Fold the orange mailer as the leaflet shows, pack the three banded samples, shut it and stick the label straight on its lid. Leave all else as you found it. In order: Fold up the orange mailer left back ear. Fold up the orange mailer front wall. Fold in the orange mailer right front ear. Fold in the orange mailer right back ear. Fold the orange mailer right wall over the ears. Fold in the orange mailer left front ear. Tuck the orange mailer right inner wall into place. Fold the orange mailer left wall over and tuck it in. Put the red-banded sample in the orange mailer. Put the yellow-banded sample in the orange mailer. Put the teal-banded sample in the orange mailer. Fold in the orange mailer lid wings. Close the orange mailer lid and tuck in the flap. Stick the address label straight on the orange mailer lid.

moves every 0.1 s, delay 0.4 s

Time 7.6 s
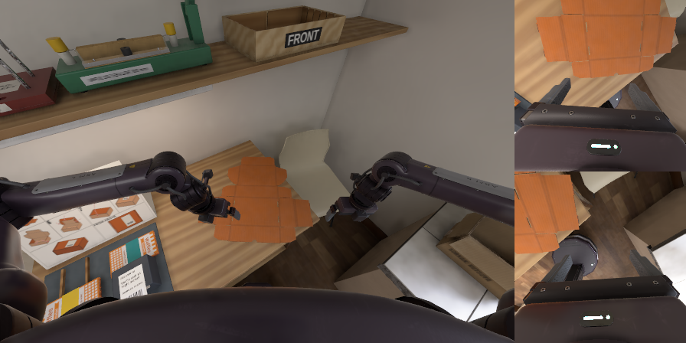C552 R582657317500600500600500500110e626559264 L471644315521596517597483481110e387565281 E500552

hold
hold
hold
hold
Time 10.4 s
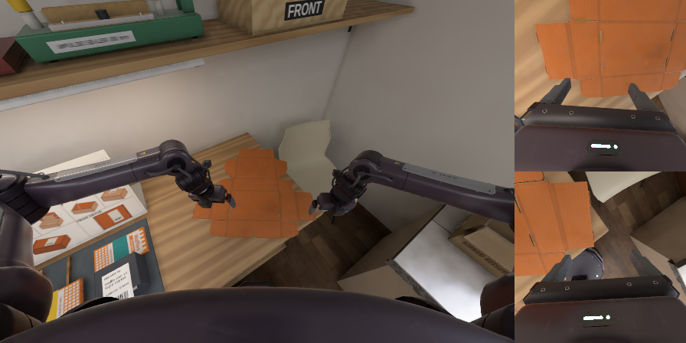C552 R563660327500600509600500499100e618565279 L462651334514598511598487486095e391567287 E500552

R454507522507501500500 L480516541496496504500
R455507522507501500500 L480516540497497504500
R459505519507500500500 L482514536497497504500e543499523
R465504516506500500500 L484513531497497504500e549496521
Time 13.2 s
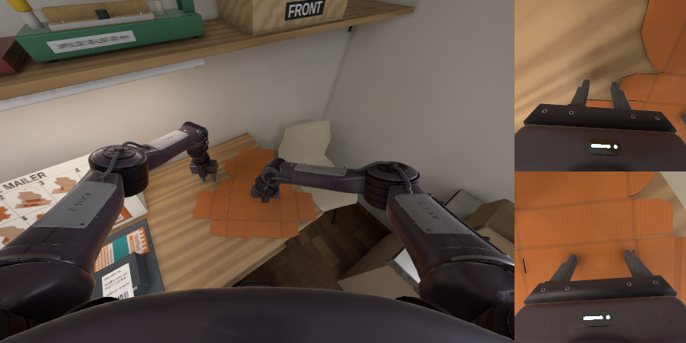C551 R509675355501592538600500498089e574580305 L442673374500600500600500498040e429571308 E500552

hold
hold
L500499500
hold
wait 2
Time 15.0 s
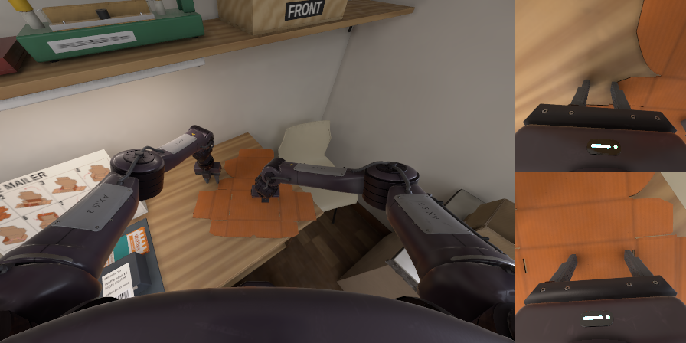C551 R509675355501593538600500498089e574580305 L446677375500600500600500498040e437575308 E500552

L514482497499500481500
L520481497499500479500
L526484497499501479500
L530488497499501479500
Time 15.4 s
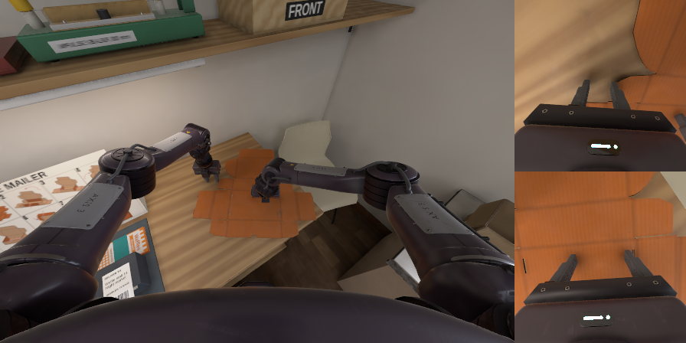C551 R510675355501593538600500498089e574580305 L447673375510600500600490498039e428572307 E500552

L532493497499500481500
L530496497500500484500
L522494497500500490500
L513490497500500495500
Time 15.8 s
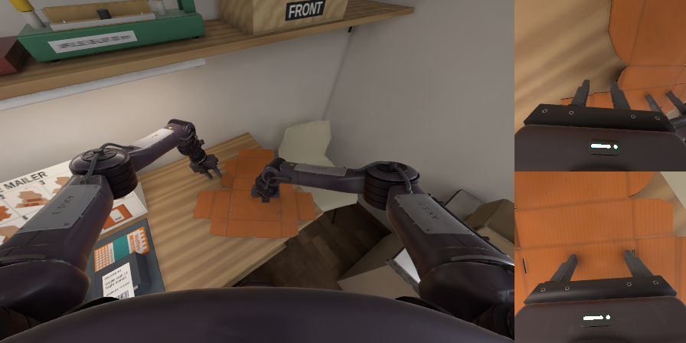C551 R510675355501593538600500498089e575580305 L455665375539592499592461498040e423572306 E500552

L506491498
L503497498500500502492
L507503499500500514500
L512506499500500527482e523487511
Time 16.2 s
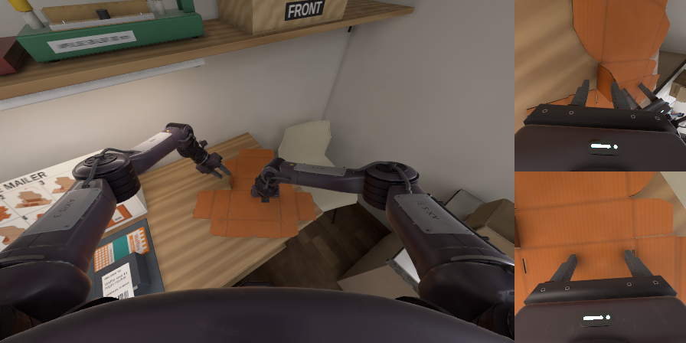C551 R509675355501593538600500498089e574580305 L465662374556583499583444498040e421574305 E500552

L512506499500500530500e535486513
L508505499502500528479e539490513
L503504500505500524500
L501503500507500519486
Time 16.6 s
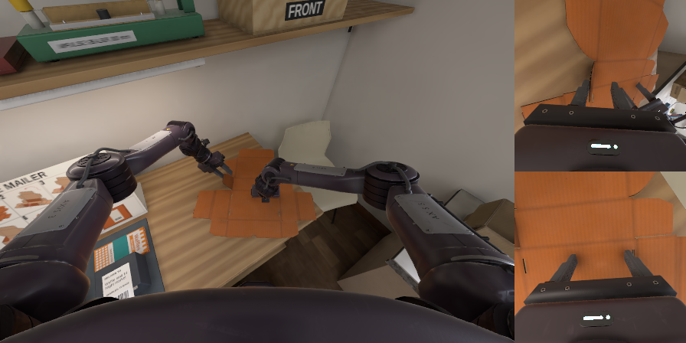C551 R510675355501593538600500498089e575580305 L468662374544590499590456498040e425571307 E500552

L500501500505500511500
hold
L499501500
hold
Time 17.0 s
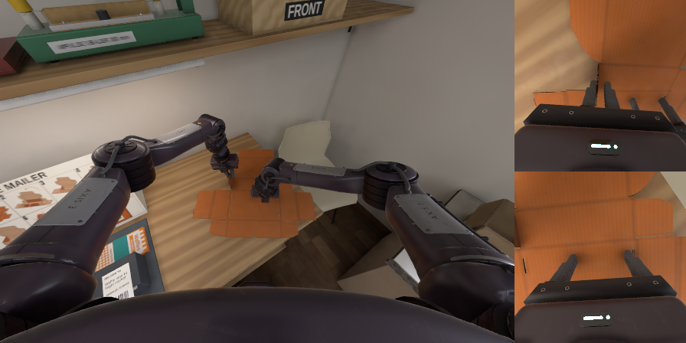C551 R509676355501593538600500498089e573580305 L470664374506600504600494497007e434568310 E500552

L499501500501500500500
hold
hold
hold
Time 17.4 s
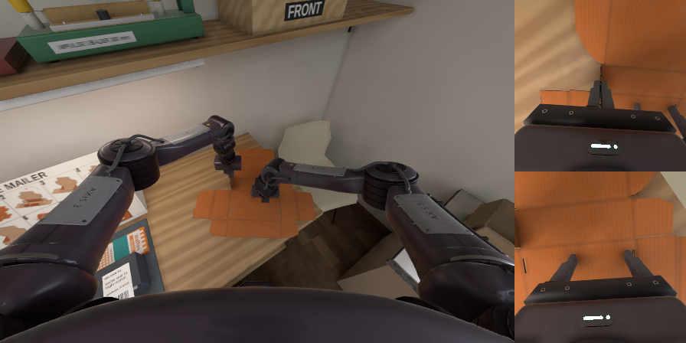C551 R509676355501593538600500498089e574580305 L470664374500600506600500497002e435568310 E500552

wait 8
L499501500501500500504
hold
hold
hold
hold
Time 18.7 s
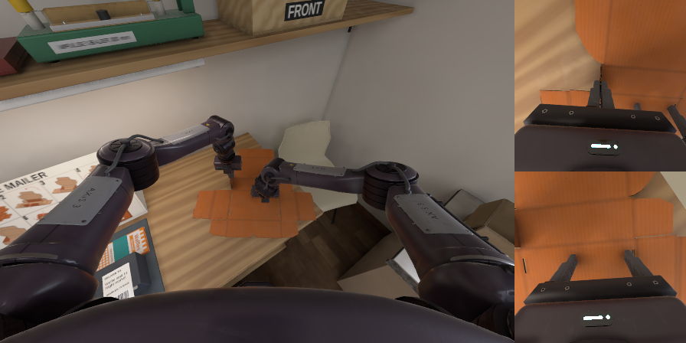C551 R509676355501593538600500498089e574580305 L470664374501600507600500498002e435568310 E500552

hold
L499501496502500501505
L498500491505500501500
L498498483507501500500
L498497474506501500500
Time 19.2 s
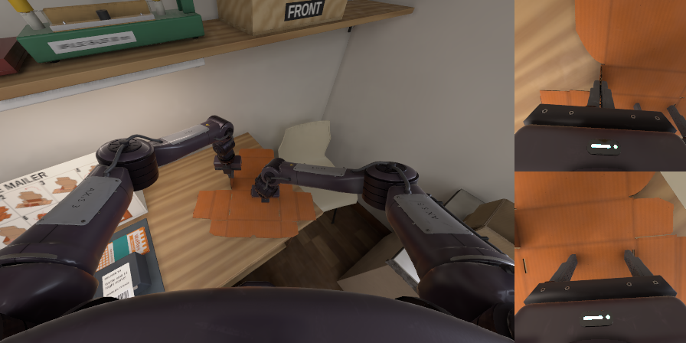C551 R509676355501593538600500498089e574580305 L470664374501600507600499498002e435568310 E500552

L498499467504500500500
L498504464502501500505
L499511463501502501500
L499517465500501501500e486506492
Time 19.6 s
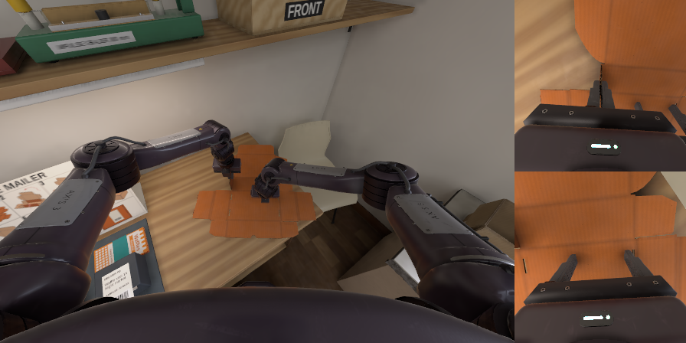C551 R509676354501593537600500498090e574580304 L470662369500598519600500498003e421567306 E500552

L498524469500501501500e492508494
L498528474500501501500
L498534484498501500500
L498528500500500500500
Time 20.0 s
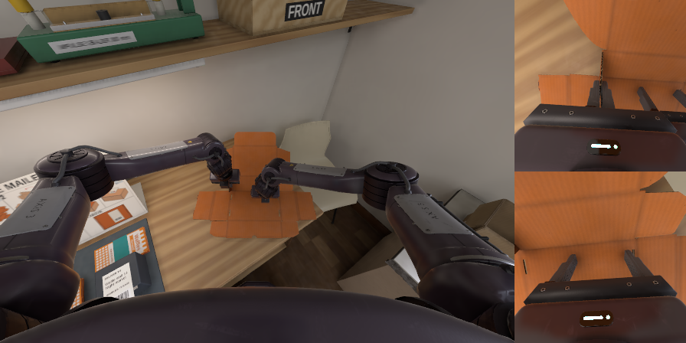C551 R509676355501593538600500498090e574580305 L470663357501596526600500498002e411568302 E500552

L498524503
L498520501499500501500
L497520500
L497516501
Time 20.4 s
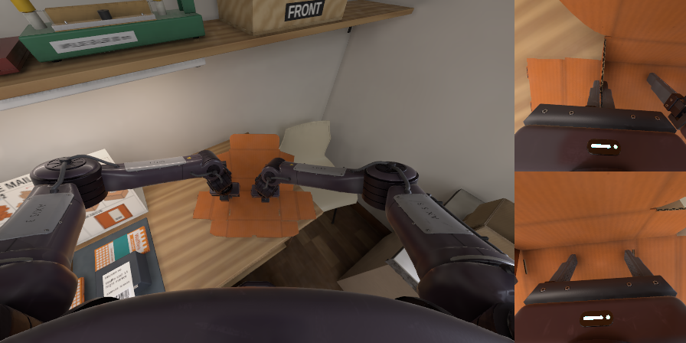C551 R509675356501592538600500498090e574580306 L470671352501596529600500497003e409573301 E500552

L497511501
hold
hold
R500491489500490501500 L497511501499500501490
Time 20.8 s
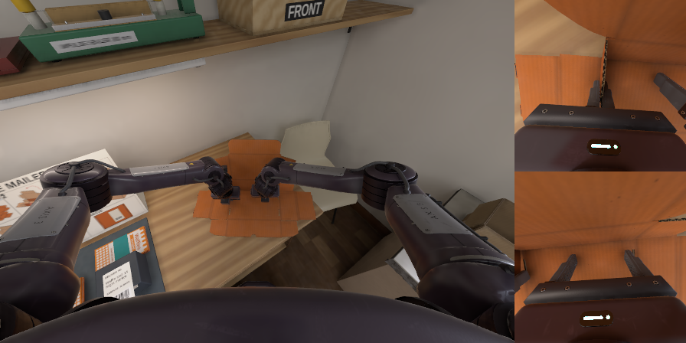C551 R509675356501593538600500497090e573580306 L470676351501596529600500497003e410575301 E500552

R499476479501478502500
R497468472503469503500e540474495
R496473464504462502470e539473492
R491479461504460499500e528478493
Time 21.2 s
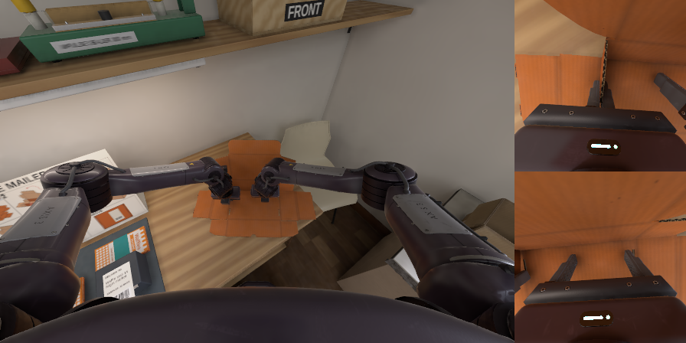C551 R509674354498593538600500503090e576579305 L470676351501596529600500497003e410575301 E500552

R485485461505461495500e512484498
R479493462507463490500e492489507
R474499463509464486500e475491515 L497511500499500499500
R471502464511464484500e464494518 L497511499498499493500
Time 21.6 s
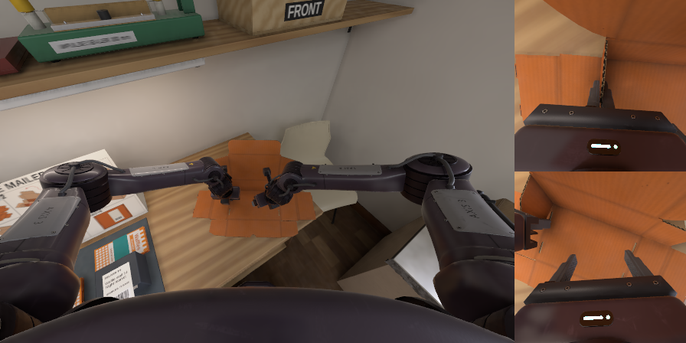C551 R507662339476590536584500554090e591569303 L469676351501596529600500497003e409575301 E500552

R471503464511465484500e456495517 L497511498498499486500
R470503464511465483500e448497515 L498511497498499482500
R473504467511468484500e446499510 L498510497498499483500
R486511483510481488500 L498510497499499490500
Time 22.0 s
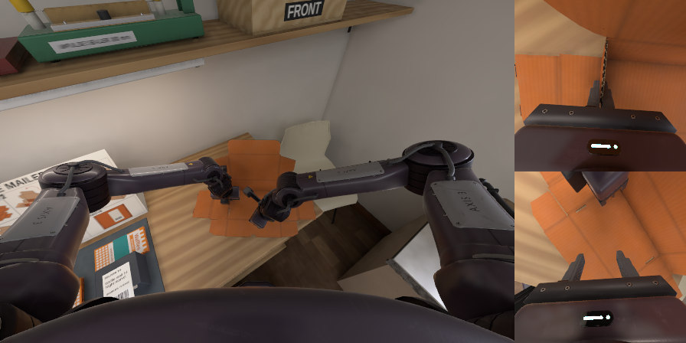C551 R496661322474590534539478589060e582565307 L469676351505596529600496497002e407575299 E500552

R500519501508494493500 L499511497499499497500
R508522509507500495500
R508521510507501496500
R504513513506501497500
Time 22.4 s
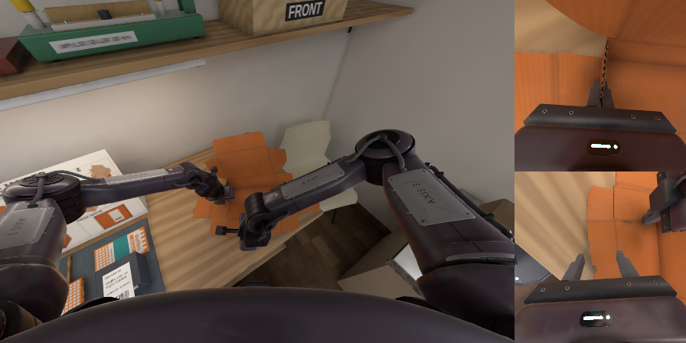C551 R487663309479590539491459591060e562565312 L470675351527592528596473498002e399575292 E500552

R501503515505500499495e494496501
R499493511503499501500 L499511497499500502500
R498486506502499503485 L499511496499500506500
R498484506500500507500 L499511496499499511500
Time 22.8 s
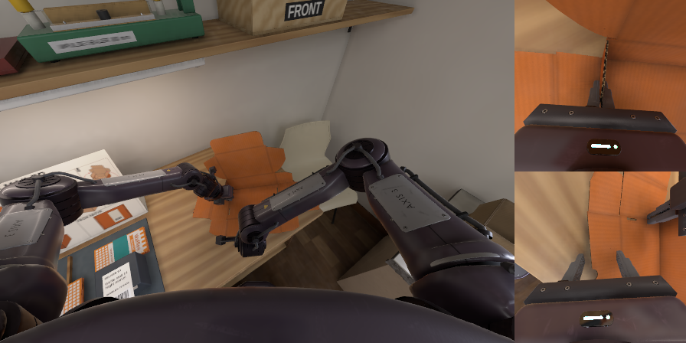C551 R488672314485587548488451586060e556570311 L470675351526592529596473498002e398575292 E500552

R499484509499501510474 L498511496499499515500e523500517
R499481517497501513500 L498512495501501516500e524501516
R499482523495500515490e541481497 L499514493502501512500
R501489520490499516500e552494491 L500511494500501506500
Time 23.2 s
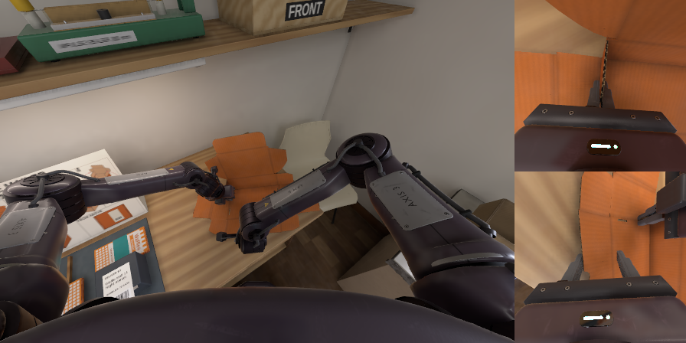C551 R489668316481585549488449585049e559565312 L470675351519594527598480499002e402575294 E500552

R503492521486498516500e551500487 L499511494499501504500
R503495524485498513500e532498490
R502498526484498509500
R501503527485499505500
